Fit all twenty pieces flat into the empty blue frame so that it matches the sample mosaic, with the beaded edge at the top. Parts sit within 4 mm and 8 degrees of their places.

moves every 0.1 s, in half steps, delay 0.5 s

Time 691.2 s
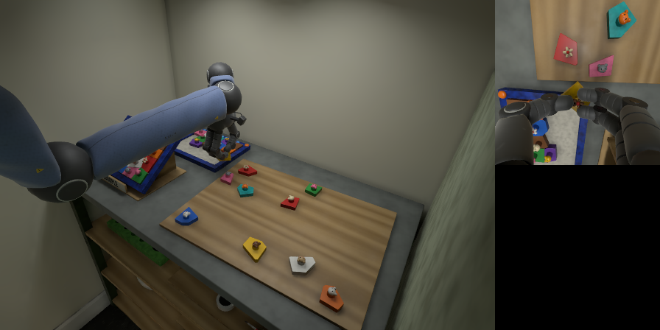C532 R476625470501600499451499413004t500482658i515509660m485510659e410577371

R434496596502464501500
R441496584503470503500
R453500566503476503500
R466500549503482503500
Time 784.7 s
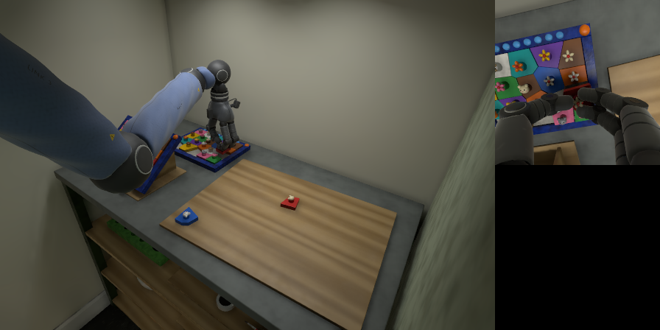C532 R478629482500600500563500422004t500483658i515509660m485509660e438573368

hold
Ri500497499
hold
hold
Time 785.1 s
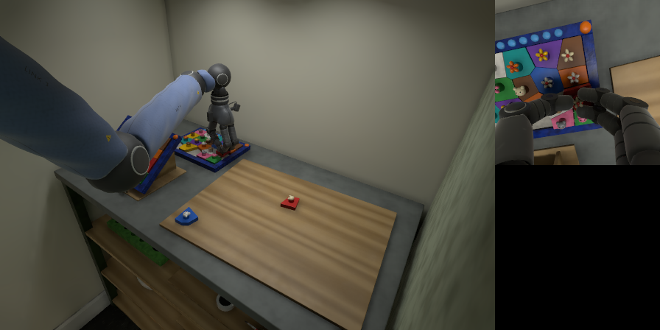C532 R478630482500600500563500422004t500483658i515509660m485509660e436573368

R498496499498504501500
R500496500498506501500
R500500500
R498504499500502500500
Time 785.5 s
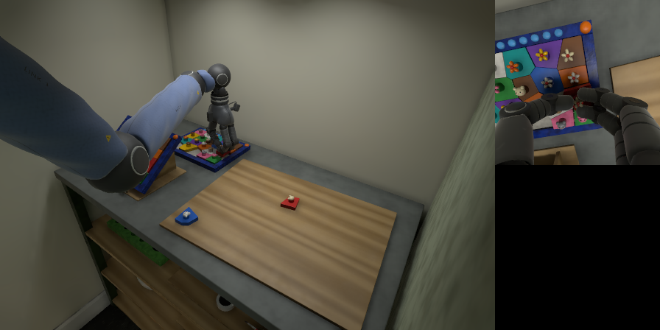C532 R478630482500600500563500422004t500483658i515509660m485509660e436573368

R497506497
R497504497
R496504499
R494504502
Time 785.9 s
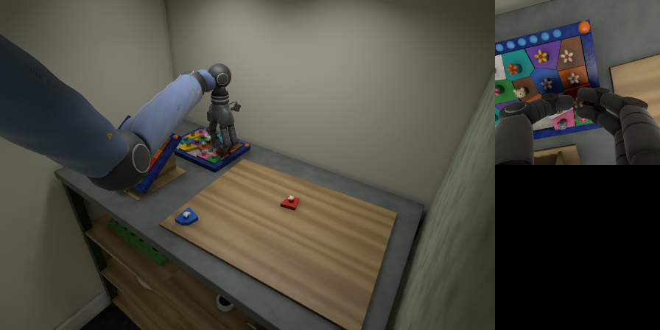C532 R478630482499600499561500421004t500483658i515509660m485509660e437572369

R496502501
R498500499
R497500497
hold
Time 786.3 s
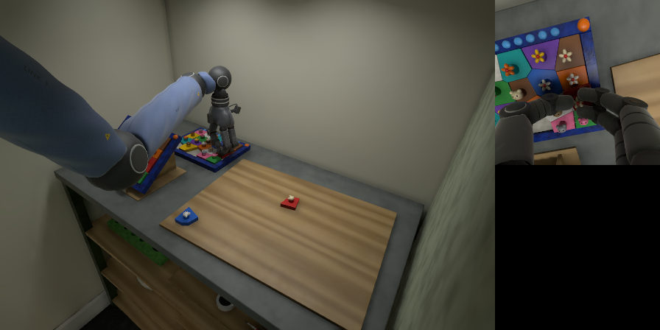C532 R478632482499600499561500420004t500483658i515509660m485509660e435573369

hold
hold
hold
hold
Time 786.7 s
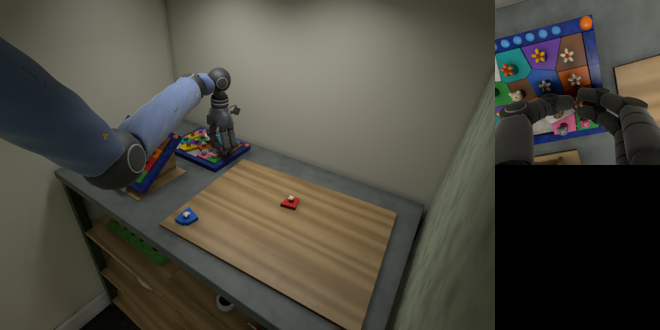C532 R477634482499600499561500420004t500483658i515509660m485509660e434573370

hold
Ri500498499m500499499
Rt500501500i500502500m500503500
R499494498t500499500i500507500m500507500
Rt500498500i500508499m500508500
Rm500507500
R498496499i500503500m500503500
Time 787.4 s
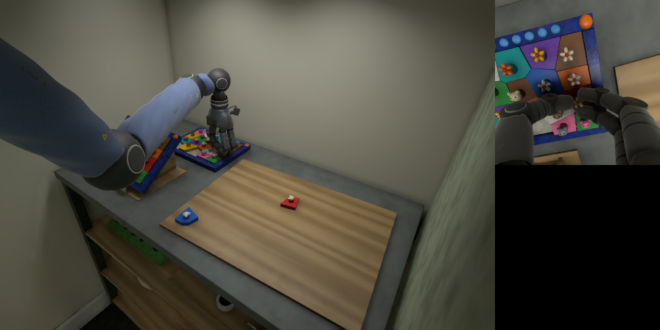C532 R477634482499600499561500420004t500483658i515509660m485509660e434573370

hold
hold
hold
hold
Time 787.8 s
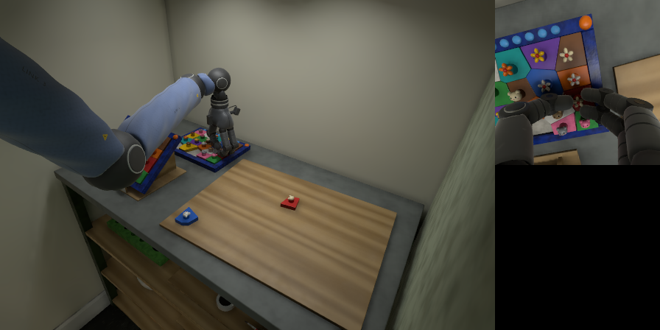C532 R478634482499600499561500420013t500481658i515516659m485517660e434573370

R498490499
R498482499
R501474496
R504466493500498500500
R510464483500492500500
R521468471500484500500
R534480453498474501500
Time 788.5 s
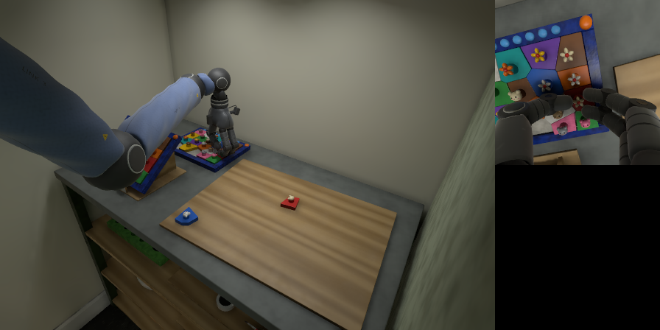C532 R477633482499600499561500420014t500481658i515517660m485518660e435573369

R551490433498466501500
R564496419501458502500
R573496408501452502500
R575498401500448500500
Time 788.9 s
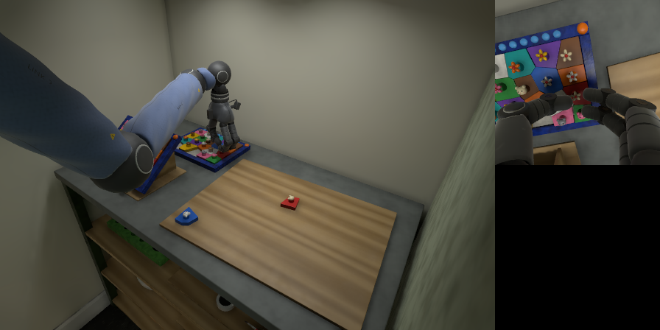C532 R480626479500600499565500424014t500481658i515517660m485518660e441573365

R577498400500446500500
R577498400500448500500
R577496400499448498500
R577496400499448498500
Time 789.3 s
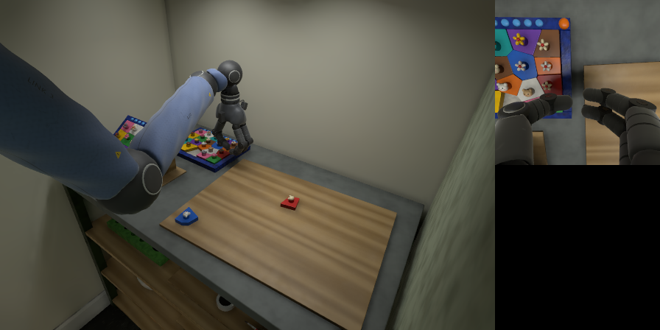C532 R492625465499600499582500443014t500481658i515517660m485518660e446579350

R578496402499448498500
R573500408499450498500
R564504419499456498500
R550508435499464498500
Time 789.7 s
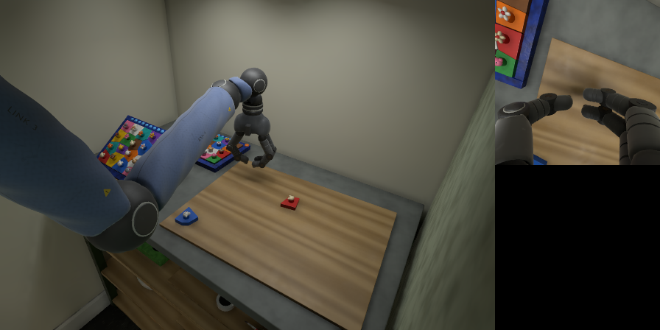C532 R509625444499600500598501480014t500481658i515517660m485518660e447584335

R536514452498474499500
R522514469498484499500
R510508483499492498500
R502502493499496498500
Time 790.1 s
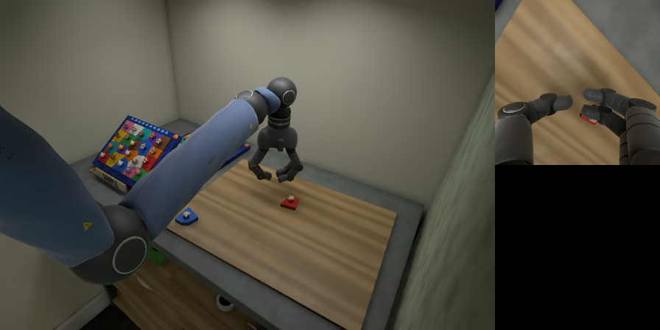C532 R525625423499600501598500518014t500481658i515517660m485518660e445587327

hold
hold
hold
hold
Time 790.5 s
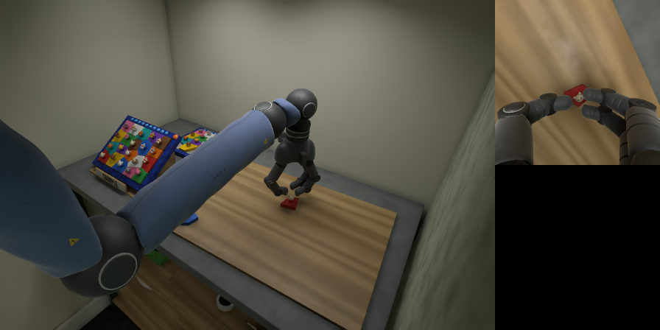C532 R533629414499600500594500535014t500481658i515517660m485518660e443588325

hold
hold
R498502501t500497500i500503500m500503500
R498510501
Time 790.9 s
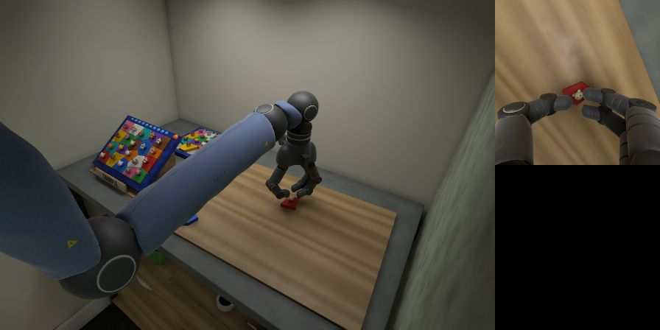C532 R533629413500600500593500536014t500481658i515517660m485518660e444588324

R498518501
R498522501
R498520499
R499512498
R499504498
R498500499
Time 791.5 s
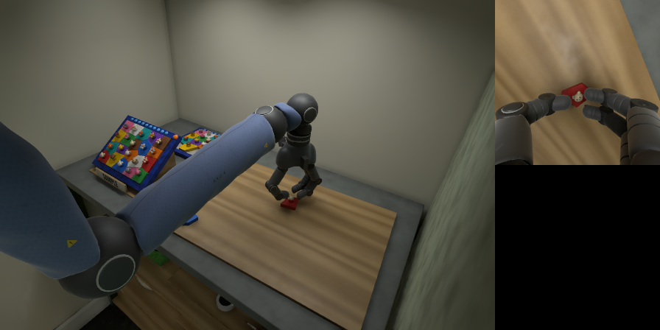C532 R533632414500600500593500536019t500478658i515520660m485520660e443588325

hold
Rt500500501
Rm500500501
hold
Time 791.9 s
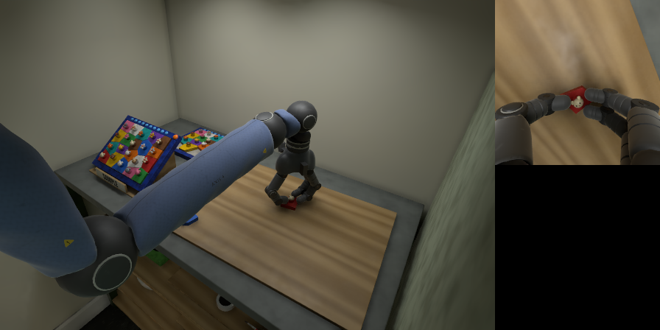C532 R533635414500600500593500536020t500478658i515520660m485520660e442588326

hold
Rt500505500i500496500m500495500
hold
Ri500495500m500495500
Rt500498500i500496500m500495500
Ri500496500m500495500
Ri500496500m500495500
Rt500499501i500496501m500496501
Ri500496501m500496501
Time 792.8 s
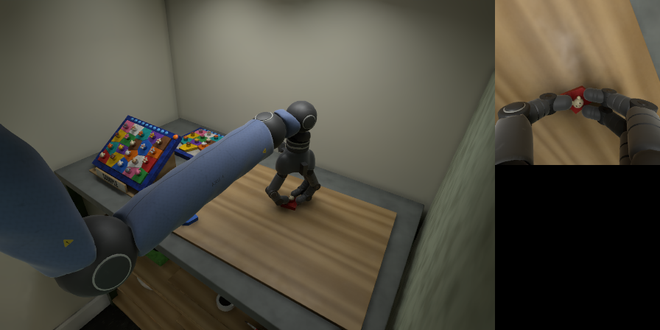C532 R533635414500600500593500536012t500482658i515517660m485516660e442588326

Ri500496501m500501501
Rt500501500i500500499m500499500
Rt500503499i500500499m500499499
Rt500504499i500499499m500498499
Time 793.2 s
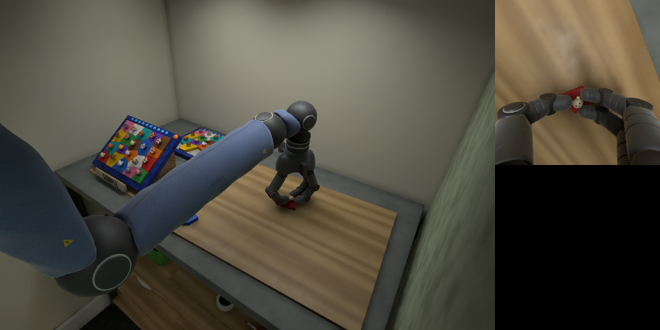C532 R533635414500600500593500536009t500480658i515513659m485511659e442588326

R497498497t500504499m500497499
Ri500498499
R498496499
Ri500497499m500497499
R498494499
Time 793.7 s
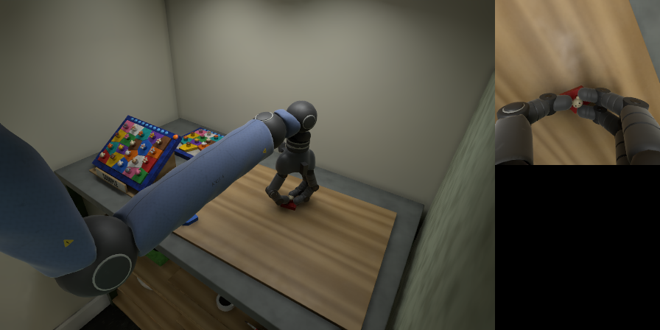C532 R533635414500600500593500536005t500482658i515510659m485510660e442588326

R498486499
R498478499
R498472499
R496468499
R493468504500504500500
R483468513500508500500e518494503
R469470523500514500500e516494506
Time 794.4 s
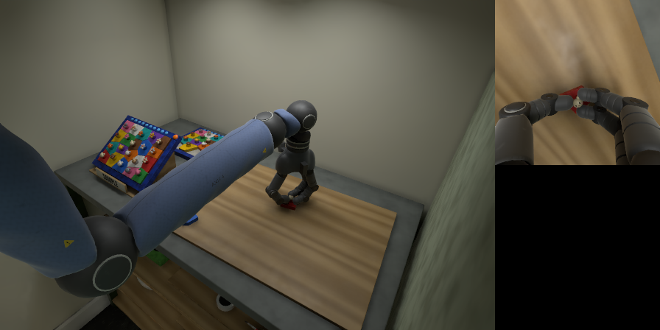C532 R533633414500600500593500536004t500482658i515509659m485509660e442588325

R452476537501524502500e509494510
R434486553501532502500
R417494566500540500500
R407498575500546500500
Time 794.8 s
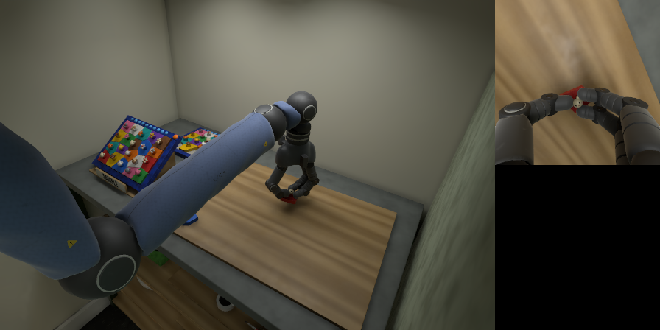C532 R532628415500600500594500534004t500482658i515509659m485509660e445587324

R403496580502550501500
R399496583502550501500
R399496583501550502500
R401496581501550502500
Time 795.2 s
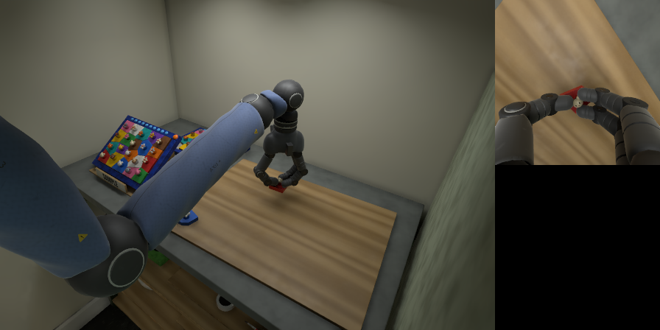C532 R521624424500600500599500515004t500482658i515509659m485509660e446587326

R399496582502550501500
R399496582502550501500
R401496581502550501500
R401494581501550502500
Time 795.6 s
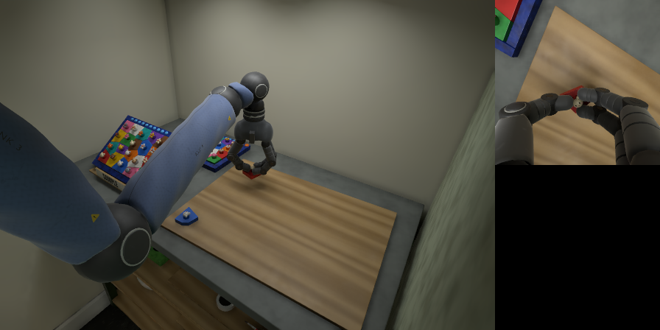C532 R500624442501600500598499478004t500482658i515509659m485509660e446585333

R401496581501550502500
R399496582502550499500
R401496581502550499500
R399494582502550501500
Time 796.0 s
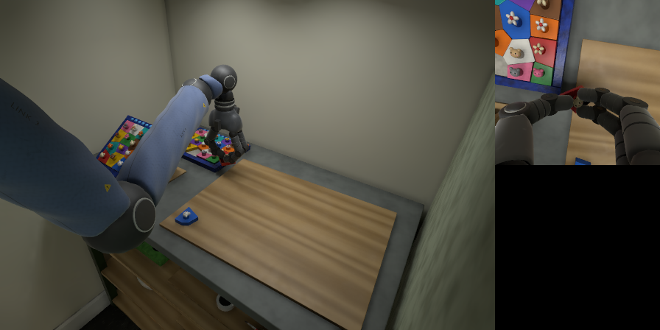C532 R479624460500600500582499443004t500482658i515509659m485509660e444581346

R407494575502546501500
R417498566502542499500
R434500553500534500500
R449500540500524500500e442482544
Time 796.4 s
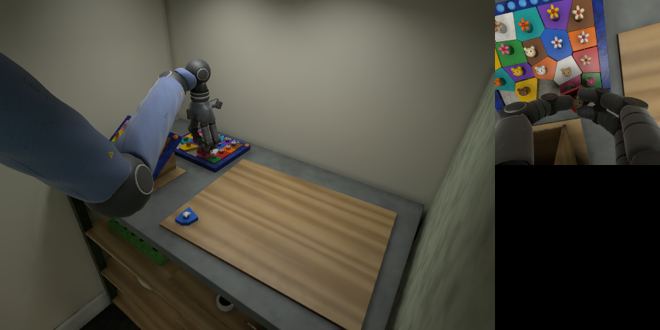C532 R455625480501600499551499414004t500482658i515509659m485509660e438576363

R467502524502516499500e454490528
R480502510
R492504502502502499500
R496510501
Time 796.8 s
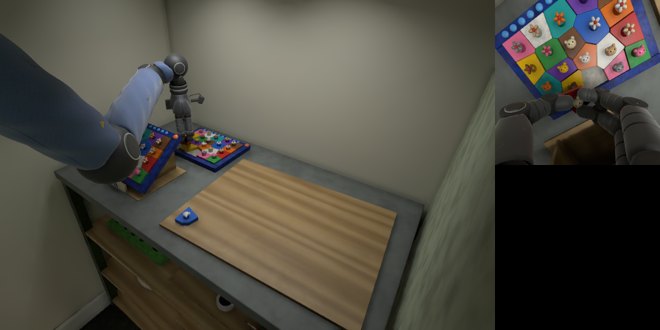C532 R439625494500600500525500403004t500482658i515509659m485509660e427569378

R498514499
R498512499
R498506499
hold
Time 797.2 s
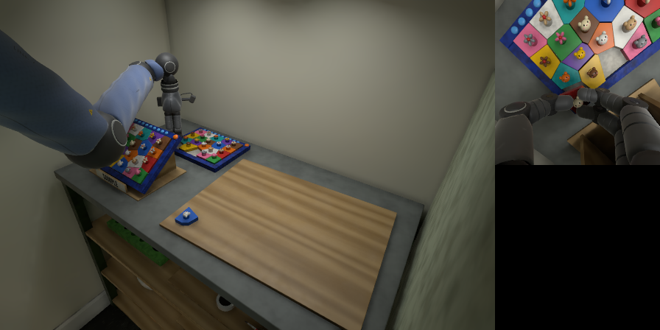C532 R433627499500600500515500401004t500482658i515509659m485509660e421568381

hold
hold
hold
hold
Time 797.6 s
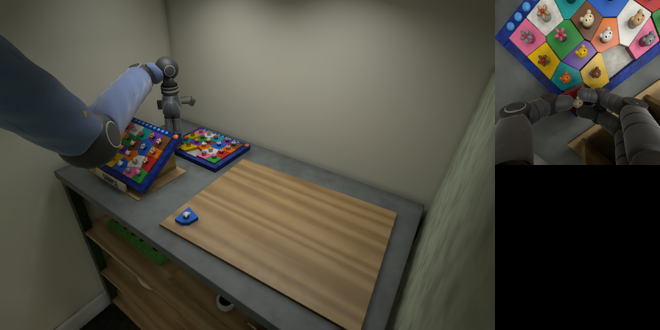C532 R433630499500600500515500401004t500482658i515509659m485509660e418569382

R501498496500502500500
R504498493501504502500
R502502493
R499504496
R498504499
R499504498
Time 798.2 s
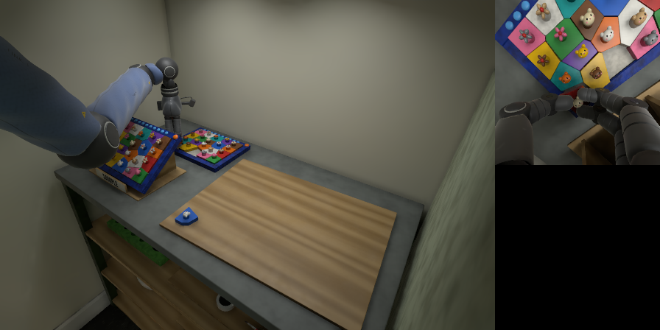C532 R433630499500600500515500401004t500482658i515509659m485509660e418569382

R499504498
R500504500
R500502500t500503499i500499500
R499500498
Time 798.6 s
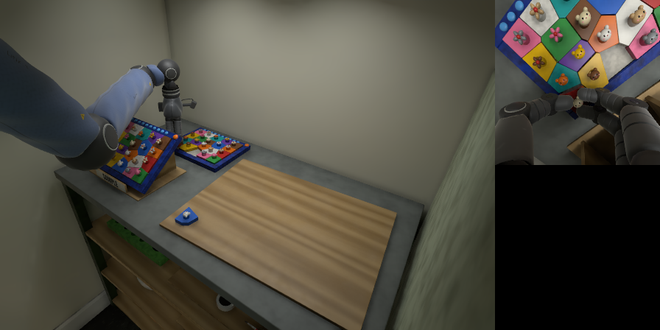C532 R434631499499600500513500401004t500482658i515509659m485509660e416569381

R497500497
R498500499
R498498499
hold
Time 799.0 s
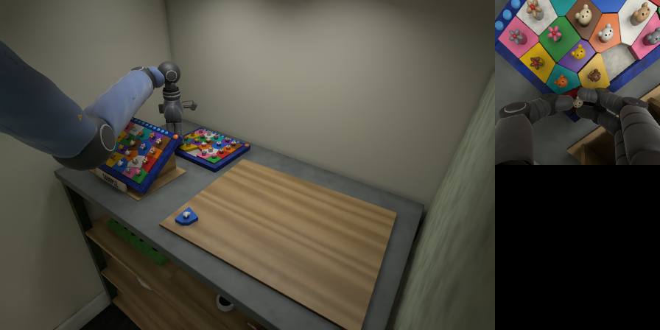C532 R434633499499600500513500401004t500482658i515509660m485509660e415569381

hold
hold
hold
Rt500502499m500499499
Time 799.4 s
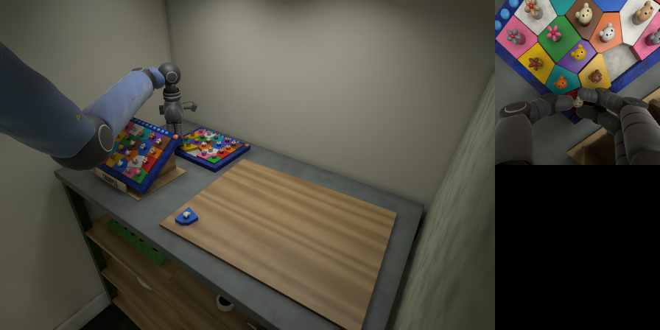C532 R434634499499600500513500401004t500483658i515509660m485509660e414569381

R499494498t500499500i500499500m500499500
Rt500498500i500502500m500502500
R498494499t500497500i500503500m500503500
Rt500496500i500505500m500504500
Rm500504500
Rt500501500i500505500m500505500
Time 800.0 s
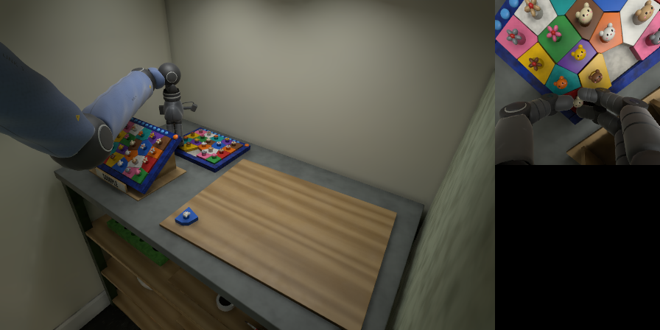C532 R434634499499600500513500401005t500482659i515509660m485510660e415569381

hold
Rt500503500
hold
R498490499
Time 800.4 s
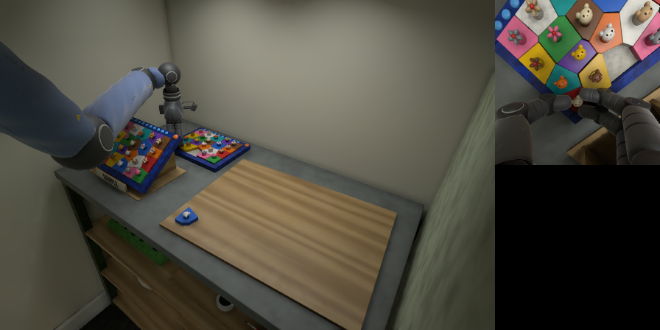C532 R434634499499600500513500401013t500478659i515514660m485513660e415569381

R498482499
R501474496500498500500
R508466493500494500500
R521464488500486500500
R534468480498476501500
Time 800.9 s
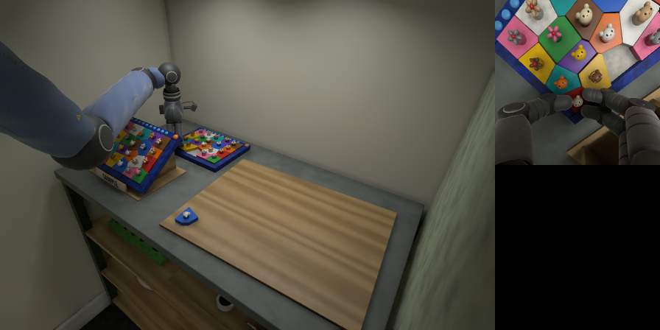C532 R434633499499600500513500401013t500481659i515517660m485517660e415569381

R555480467498460501500
R577488457500444500500
R594496444501430502500
R602496435501420502500
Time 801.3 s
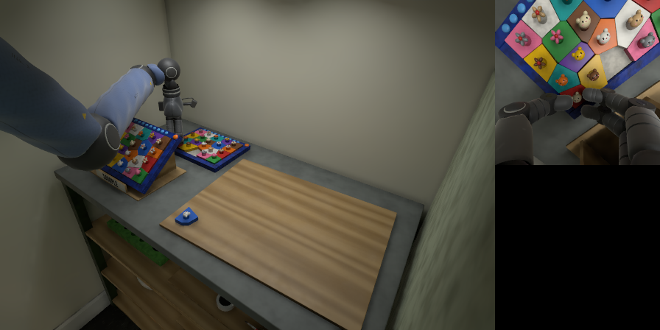C532 R436627498500600500519500402013t500481659i515517660m485517660e422569380

R600498429500416500500
R595498426502414499500
R585498425502412499500
R571498423499412498500
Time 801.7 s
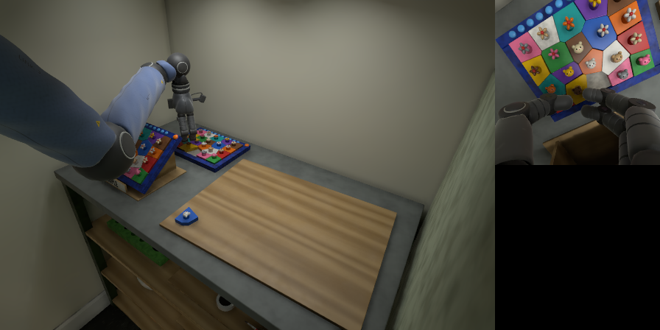C532 R449625491500600500549500413013t500481659i515517660m485517660e431574370

R558496419499414498500
R544496414499414498500
R528498411499414498500
R513498409499414498500
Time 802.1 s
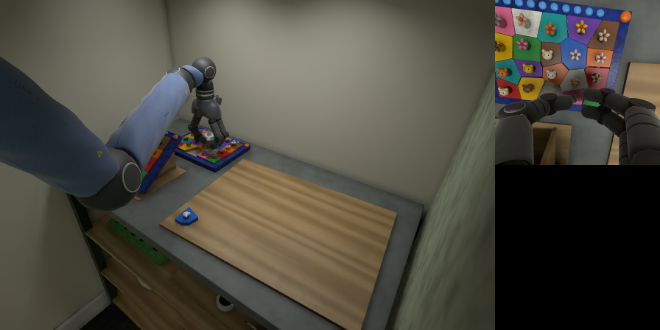C532 R471625476498600500591501459013t500481659i515517660m485517660e434581356

R497498405500414500500
R486500400500414500500
R472500396498412499500
R459498393498412499500
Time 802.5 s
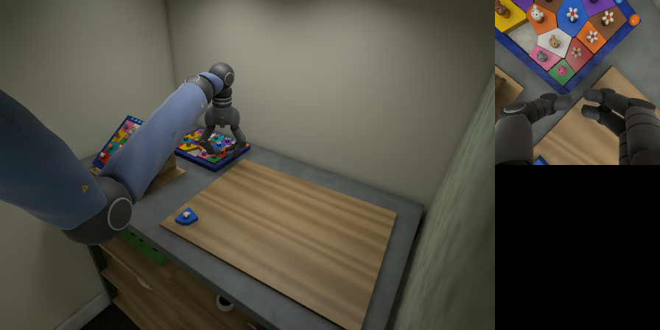C532 R483625458499600500597501523013t500481659i515517660m485517660e431587341

R448498392498414499500
R437500389498414501500
R434502394498420501500
R437506406498428499500
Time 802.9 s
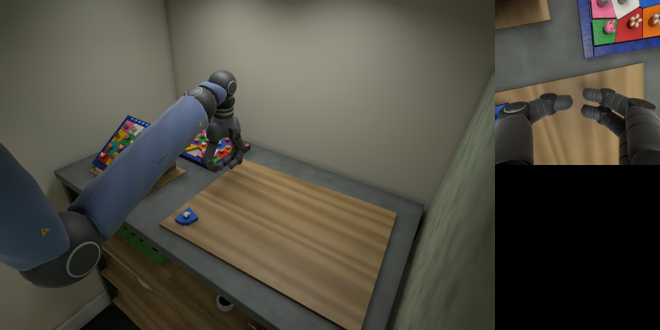C532 R482625437500600501563500578013t500481659i515517660m485517660e419594325

R447510424498442499500
R459516443498458501500
R473514464498472501500
R484510480498484501500
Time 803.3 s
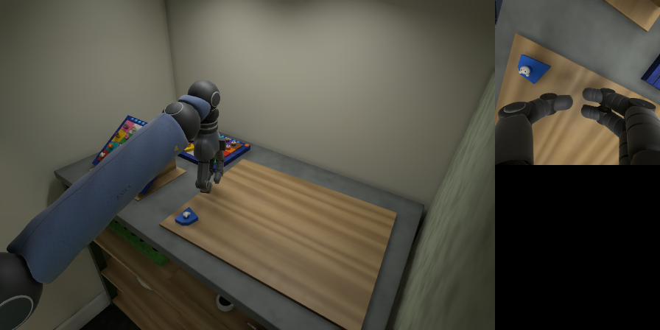C532 R471625413500600501503499600013t500481659i515517660m485517660e398598308

R493504492498494501500
hold
hold
hold
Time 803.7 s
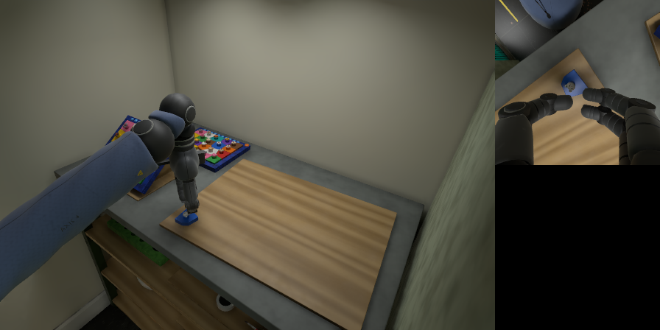C532 R461628397500600501463499593013t500481659i515517660m485517660e385598298

hold
hold
hold
hold
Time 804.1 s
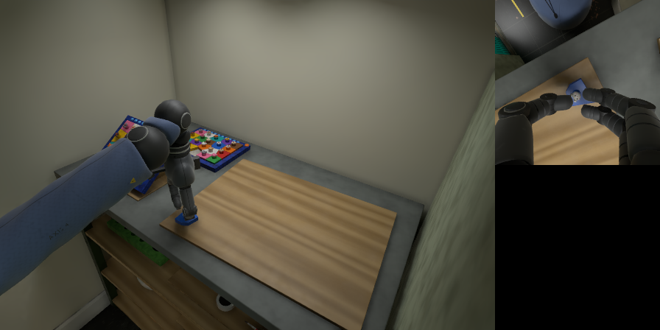C532 R460629396500600500460500592013t500481659i515517660m485517660e385598297

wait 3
R498502494t500497500i500504500m500504500
R500510492500498500500
R498518494i500503500m500503500
R498522499
R498520499
R499514498
R498506499
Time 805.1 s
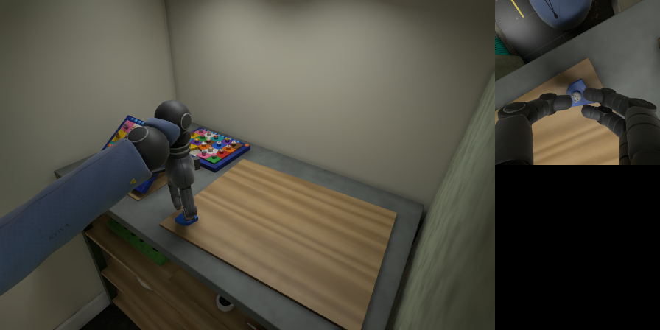C532 R460630396500600500460500592018t500479659i515520660m485520660e384598296

R498500499
hold
hold
hold
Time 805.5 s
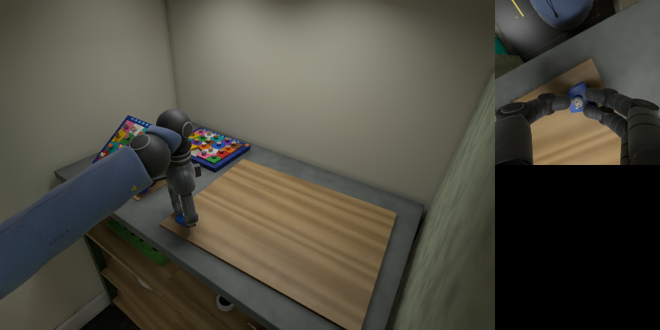C532 R460635395500600500459500591020t500478659i515520660m485520660e384598295

Rt500506500i500495500m500495500
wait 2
Rt500498500i500495500m500495500
hold
Ri500496500m500496500
Ri500496501m500496501
